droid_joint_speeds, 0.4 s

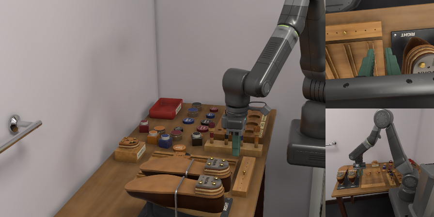R joints -64 34 95 0 50 64, 316 377 162, 0 0 -100, 0 100 0, 19. Torso joints 489. Base. Camera 128 1652 783, 30 -89 -35, -95 -30 -4

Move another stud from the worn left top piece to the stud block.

[-0.17, 0.38, -1.01, -0.01, 0.63, 0.17, 0.82, 0.000, 0.000, 0.000, 0.000]
